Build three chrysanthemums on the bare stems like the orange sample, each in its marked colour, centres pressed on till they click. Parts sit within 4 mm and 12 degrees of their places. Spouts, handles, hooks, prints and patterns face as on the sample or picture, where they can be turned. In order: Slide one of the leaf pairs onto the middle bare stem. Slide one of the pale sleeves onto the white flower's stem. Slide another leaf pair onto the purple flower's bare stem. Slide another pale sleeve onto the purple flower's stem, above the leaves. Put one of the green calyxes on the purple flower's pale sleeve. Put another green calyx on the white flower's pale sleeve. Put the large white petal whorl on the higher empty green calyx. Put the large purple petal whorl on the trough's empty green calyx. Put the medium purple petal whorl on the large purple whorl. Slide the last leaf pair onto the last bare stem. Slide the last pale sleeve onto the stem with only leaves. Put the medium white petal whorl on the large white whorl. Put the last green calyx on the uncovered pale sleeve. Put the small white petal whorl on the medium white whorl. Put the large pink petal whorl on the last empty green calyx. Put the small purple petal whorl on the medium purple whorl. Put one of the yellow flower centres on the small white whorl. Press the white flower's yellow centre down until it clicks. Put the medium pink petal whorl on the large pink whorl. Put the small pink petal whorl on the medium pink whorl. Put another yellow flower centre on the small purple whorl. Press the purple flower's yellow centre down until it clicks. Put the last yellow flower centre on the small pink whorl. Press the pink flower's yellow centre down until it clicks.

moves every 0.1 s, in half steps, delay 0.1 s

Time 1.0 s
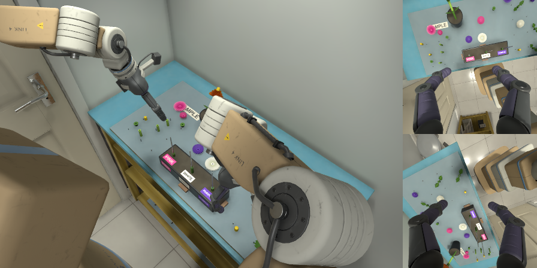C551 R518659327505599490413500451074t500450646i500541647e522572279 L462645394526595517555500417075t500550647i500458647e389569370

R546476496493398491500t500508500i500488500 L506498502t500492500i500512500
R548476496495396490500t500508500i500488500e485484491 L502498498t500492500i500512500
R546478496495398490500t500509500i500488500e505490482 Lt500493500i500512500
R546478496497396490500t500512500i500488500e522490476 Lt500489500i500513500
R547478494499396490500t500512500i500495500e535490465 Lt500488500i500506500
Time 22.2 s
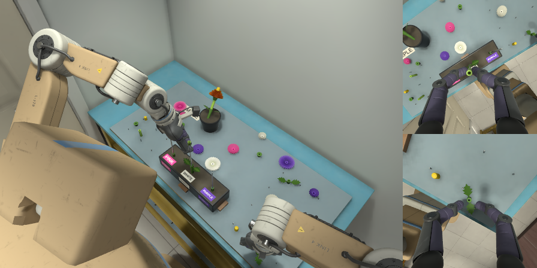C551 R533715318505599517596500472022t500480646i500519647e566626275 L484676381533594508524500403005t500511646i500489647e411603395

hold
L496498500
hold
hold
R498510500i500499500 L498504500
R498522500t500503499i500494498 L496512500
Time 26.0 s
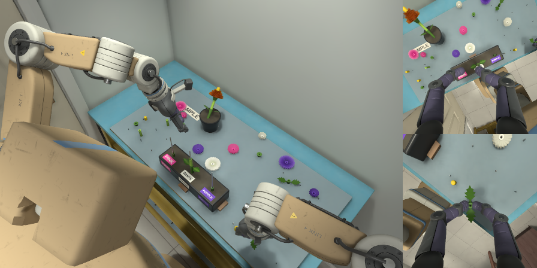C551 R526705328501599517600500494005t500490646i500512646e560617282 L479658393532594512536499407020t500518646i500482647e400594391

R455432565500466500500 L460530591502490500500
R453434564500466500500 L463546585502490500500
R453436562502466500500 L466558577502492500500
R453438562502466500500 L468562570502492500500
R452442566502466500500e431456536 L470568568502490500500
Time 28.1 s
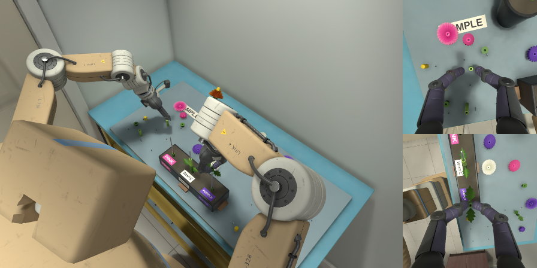C551 R501681365491598515583500555005t500490646i500512646e529604303 L457710445528594519556500417020t500518646i500482647e390626409

hold
R502498494 L502496494
hold
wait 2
R500504494500486500500 L500516496
R499510492500474500500 L502534494
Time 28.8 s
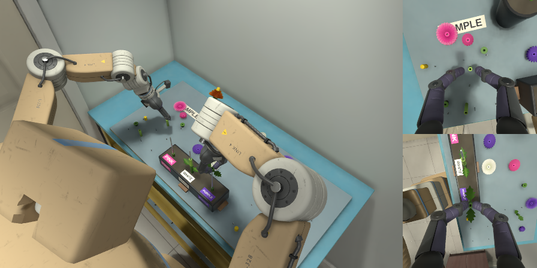C551 R501682364490598514581500558005t500490646i500512646e530604303 L457711445528594519556500417020t500518646i500482647e390627409

R500512494500480500500 L502544494
R500512496 L500542494
R500518496 L500530496
R498528496 L498520496
R500546496 L500508496
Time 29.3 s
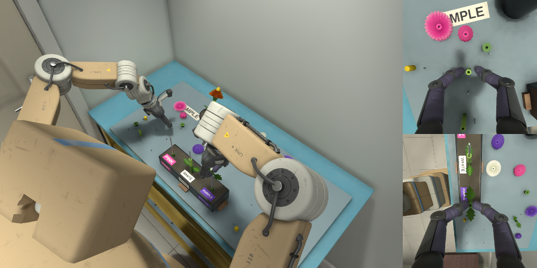C551 R501687364489599513576500565005t500490646i500512646e531606304 L457721444528594519556500417020t500518646i500482647e392632411

R500564496
R502574496 L500496498
R502574494
R500556494
R500536496
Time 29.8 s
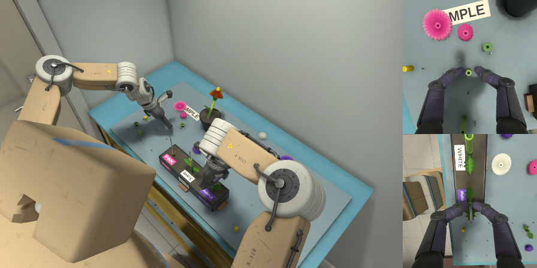C551 R501704364489599513576500565005t500490646i500512646e534616308 L457722445528594519556500417020t500518646i500482647e391632411

R500516496
hold
hold
hold
R502498496500498500500t500503499i500495498 L500496496500498500500t500495500i500506500
Rt500501500i500499500
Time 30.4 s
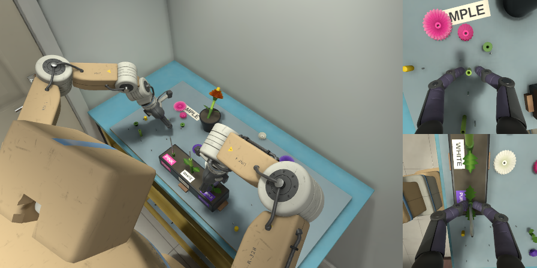C551 R501706364489599513575500566006t500490646i500512647e534617309 L457722444528594519556500417018t500517646i500483647e391632411

Rt500498500i500502500 L500496496500498500500t500495500i500506500
R500494496t500496500i500504500 Lt500495500i500506500
R500482496t500489499i500510499 Lt500495500i500506500
R500464496t500489499 Lt500498499i500503498
R500444496504506504500t500493500i500506500 Lt500496498i500508496
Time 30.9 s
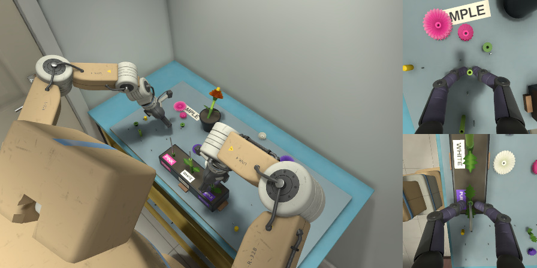C551 R501703364489599513575500566024t500479646i500520646e534615308 L458721444528594519557500418007t500512647i500489648e392632411

R500424498507514507500t500498500 L500496498t500495497i500510495
R506410500509520509500 L500482498t500494497
R510398503511522509500 L503464492
R517398509511522507500 L516450477500504500500
R525404516511522507500 L531442458500506500500
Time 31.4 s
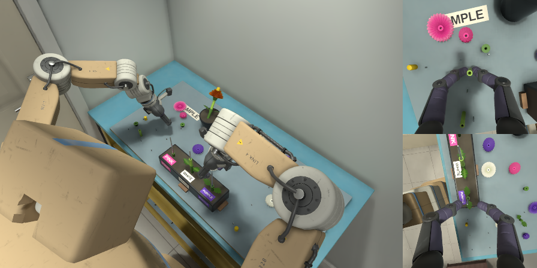C551 R502683365485596522584500554028t500477646i500522647e537607301 L458717444528594519557500418005t500511646i500490646e391631410

R542422531513522507500 L549440444500510500500
R556444547513524507500 L561442437500510500500
R566480556514524505500 L570444431500512502500
R567516560514522505500 L568444427500512502500
R566542558516522503500 L564446423500512500500
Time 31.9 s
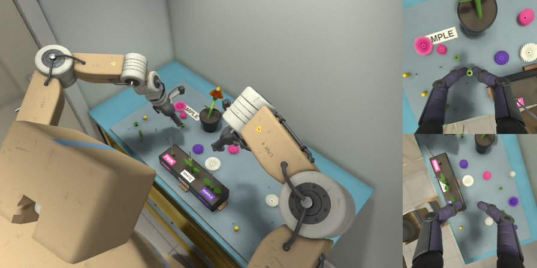C551 R517671379486592537594501534028t500477646i500522647e539605298 L474702427530594517548500412005t500511645i500490646e402621407

R562556551516524503500 L561448421500510500500
R558566547516524503500 L555450416500510500500
R553572544516524501500 L549454412500510500500e549466470
R551576542516524501500 L544456407498512500500
R547580540516524501500 L538458403498512500500
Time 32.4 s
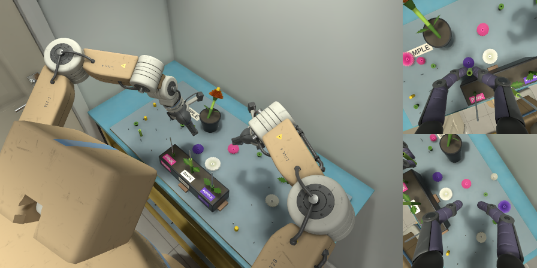C551 R531686391492587549599500516028t500477646i500522647e544616301 L487691408531594514541500409005t500511645i500490646e411614402

R543582538516522501500 L532460400500512500500
R541584537516522499500 L528462398500512500500
R536578531516522499500 L524466398500510500500
R528574526514520499500 L522468397498510500500
R519560518512516499500 L522472403498510500500
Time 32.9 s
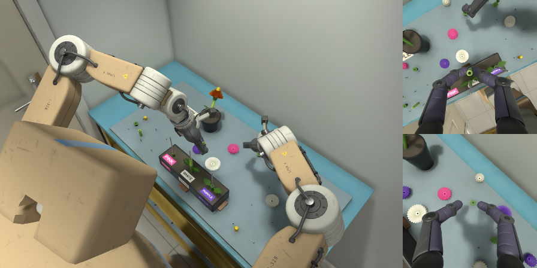C551 R543708402503579561600501495028t500477646i500522647e547635306 L496681380533594511531500405005t500511645i500490646e423605390

R511548511508512497500 L521478413498510500500
R504532504506506498500 L518488433500508500500
R498520500 L514496449500506500500
L508504471
L501508488
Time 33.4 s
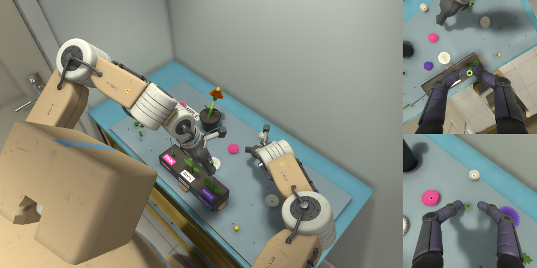C551 R545716404506577564599500490028t500477646i500522647e546642307 L501679364533594509525500403005t500511645i500490646e431602383

L498506498
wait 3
R498498498
L496498500
L496500502
hold
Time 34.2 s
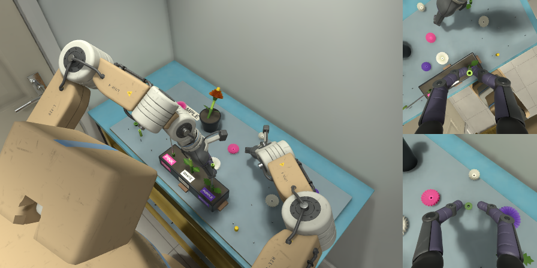C551 R545716404506576564599500490028t500477646i500522647e546642307 L501680364533594508525500403005t500511645i500490646e431603383

R498496498
hold
hold
R498510500 L496504500
R496522500 L496510500
R494528500 L496514500
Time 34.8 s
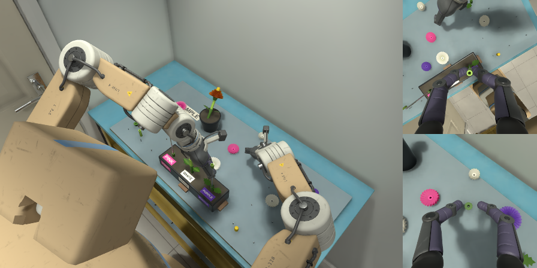C551 R544718404506577564599500490028t500477646i500522647e546644307 L500681364533594508525500403005t500511645i500490646e431604384

R498526500 L498512500
R498520498 L498514498
R498510498 L498516498
R498504498 L498520498
L498526498
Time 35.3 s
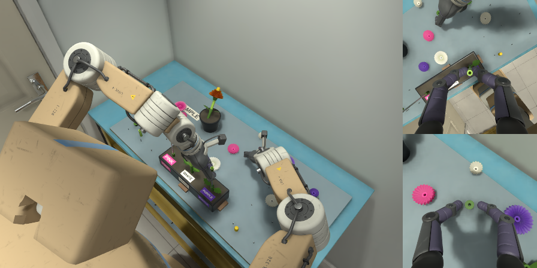C551 R544723404506576564599500490028t500477646i500522647e545647308 L500686365533594508525500403005t500511645i500490646e432606385

L498538498
L498548498
L498552498
Ri500499500 L498552498e513528507
L498538498
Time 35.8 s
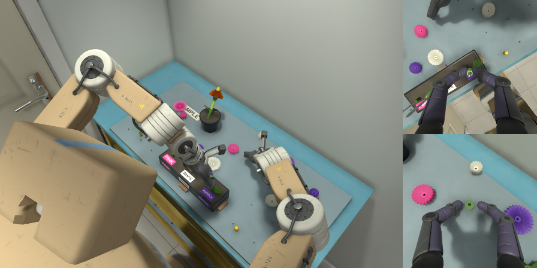C551 R544723404506576564599500490028t500477646i500522647e545647308 L500698365533594508525500403005t500511645i500490646e436613387

L498524498
L498510498
hold
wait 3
R496496498
hold
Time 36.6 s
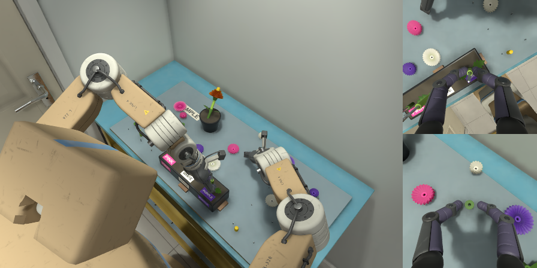C551 R544723404506576564599500490028t500477646i500522647e545647308 L500702364533594508525500403005t500511645i500490646e437615387

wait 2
Rt500505500i500495500 Lt500498499i500505498
R498496498500498500500 L498498498500498500500t500501500i500501500
Rt500505500i500495500 Lt500502500i500498500
Rt500505500i500495500 L498496498t500504500i500496500
Rt500505500i500495500 L498482498t500510500i500489499
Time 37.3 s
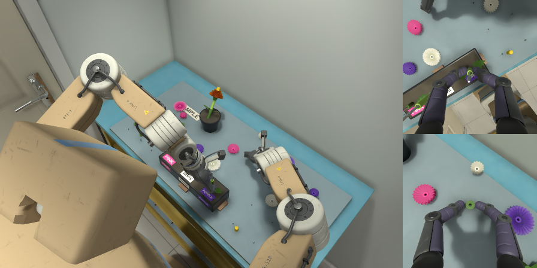C551 R544723405506577564600500491018t500482646i500517647e545647308 L500702364533594509525500403007t500513646i500489647e437615387

Rt500501500i500499500 L498464500i500489499
Rt500503499i500494498 L496442500i500493500
R498496498t500505497i500491496 L496424500500496500500
R498482498 L498408504500494500500
R496466496t500506498i500491497 L495398510500492500500
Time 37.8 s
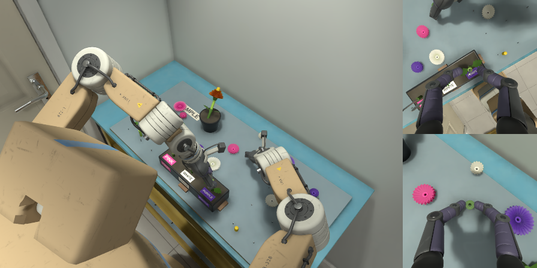C551 R544723405506577564600500491014t500484646i500515646e545647308 L500691365533594509526500404028t500522646i500478646e434609386

R485450485i500492498 L490394519500492500500
R470440471 L485400531500492500500
R455434460 L480416553500492500500
R446434449 L472434570500492500500e452468502
R442438447 L467466584500492500500e453480510
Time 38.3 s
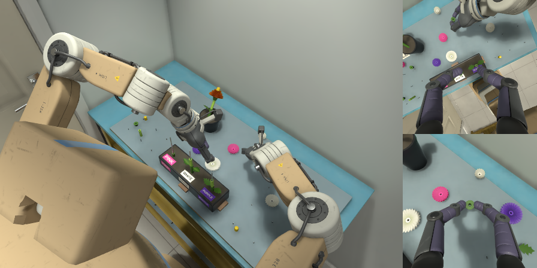C551 R538709398506576565600500490013t500485646i500515647e550635303 L497665374533594511534499406028t500522646i500478646e421595383

R438436443 L464490593502492500500e456498524
R438440443 L464520593502492500500e467518537
R436440443 L466534592500492500500
R437442441 L467546588500492500500
R435442438498502500500 L467552586502492500500
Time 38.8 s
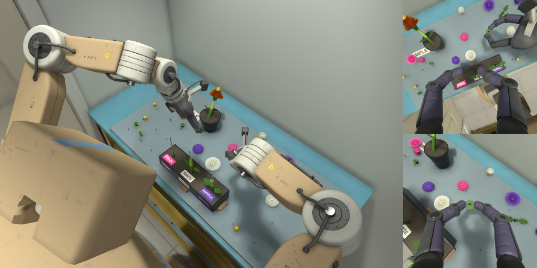C551 R524696386506576565600500491013t500485646i500514647e551624299 L489666395532594513539499408028t500522646i500478646e412597390

R433448438 L470556578502492500500
R433450438 L472560576502492500500
R438456443 L472564574502492500500
R444464445 L472568574502492500500
R453478456 L474570570500490500500
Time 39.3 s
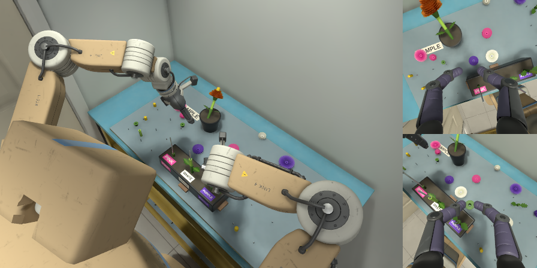C551 R506682369507576565599500490013t500485646i500514647e543609298 L481684419530594516546500411028t500522646i500478646e406610401

R465492467 L475570566500490500500
R480502480 L477574564502492498500
R491506489 L477574562502492498500
R498506496 L477570554502492500500
R500502496 L482562547502494500500
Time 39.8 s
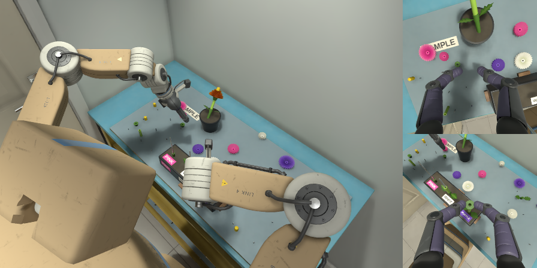C551 R500681364507577564599500490013t500485646i500514647e540607299 L474703436529594518553499415028t500522646i500478646e404622407

L487552533502496500500
L492540519500496498500
L495528510
L498514502
L500504498502500500500
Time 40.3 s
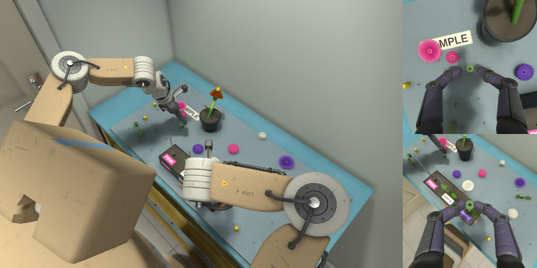C551 R500681364507577564599500490013t500485646i500514647e540607299 L472715444529594518556499417028t500522646i500478646e405629409

hold
hold
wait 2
L500496496
R500498496 L500494494
hold
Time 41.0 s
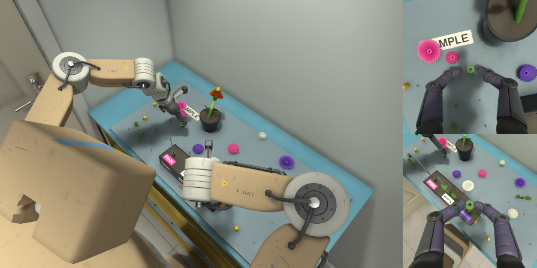C551 R500681364507577564599500490013t500485646i500514647e540607299 L472716444529594519556500417028t500522646i500478646e405629409

L500496496
hold
hold
R502502496 L500508496
R502508494 L500520496
R502512494 L498528496
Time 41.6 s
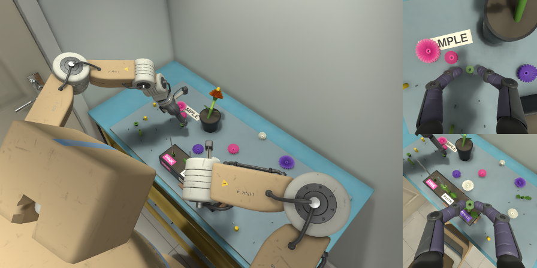C551 R501682364507577564599500490013t500485646i500514647e540608299 L472718443529594519556500417028t500522646i500478646e406630409

R500512496 L498524496
R498512496 L498518496
R498514496 L500510496
R500520496 L500504498
R500528498
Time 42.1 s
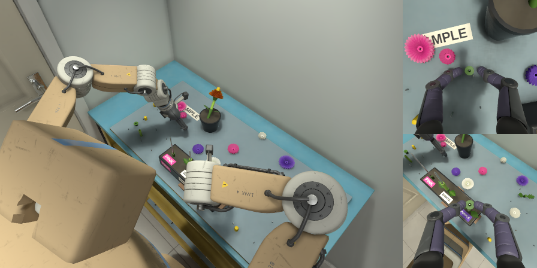C551 R501687363507577564599500490013t500485646i500514647e540611301 L472723443529594519556500417028t500522646i500478646e406633409

R500532496
R500532496
R500524496
R500514496 Li500499501
R500506496
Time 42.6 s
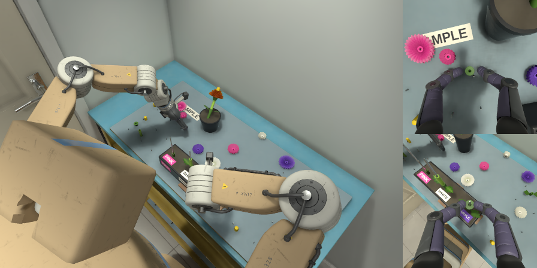C551 R501694363507577564599500490013t500485646i500514647e540616304 L472723443529594519556500417027t500522646i500479646e406633409

hold
L500498496
hold
Rt500505498i500494498 Lt500496500i500504500
Rt500502499i500498499 L500498496500498500500i500505500
R500496496500498500500t500499500i500501500 Lt500496500i500505500
Rt500497500i500503500 L500498496500498500500t500496501i500506500
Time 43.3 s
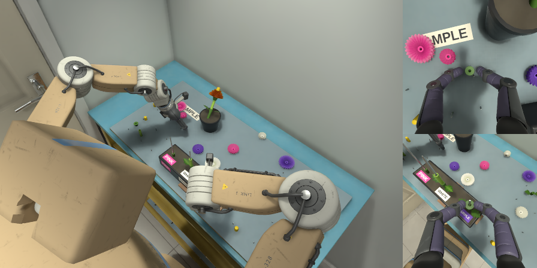C551 R501695363507577564599500490014t500484646i500514647e540616304 L472723443528594519556500417024t500520646i500479647e406633409

R500494496t500495500i500505500 Lt500496500i500506499
R500482498t500484500i500516500 Lt500495500i500507499
R500464498t500476500i500525500e499476486 Lt500495500i500507499
R508442503500502500500t500481500i500521500e504464474 Lt500498499i500505498
R523430508500504500500e513462463 L500496496t500496498i500509497
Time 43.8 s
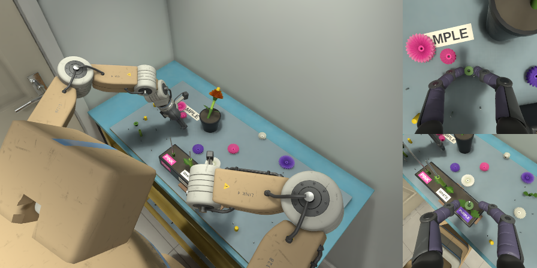C551 R501690364506577564600500491053t500463647i500533647e541611301 L472723443528594520557500418016t500514647i500482647e406633409

R552438522500506500500 L500482496i500510496
R577458534500506500500 L500464494t500495498i500508497
R593488542502506500500 L504446478500504500500t500497499i500505499
R599512542502506500500 L507432458500510500500
R597528542502506500500 L511424437500512500500
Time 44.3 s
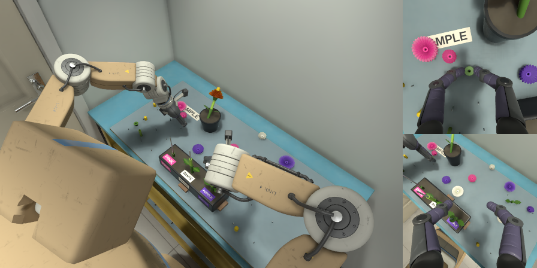C551 R515680371509577563599500486067t500458646i500541647e548611293 L472717442528594519556500417014t500515646i500484647e405629409

R593536542502508500500 L512420423500514500500i500506498
R591542540502508498500 L513422417498514502500
R589548539500506498500 L515424415498514502500t500496498i500507497
R587552539502506498500 L515428411498514502500t500495498i500508497
R583554539502506500500 L515430411500514500500t500494498i500509497
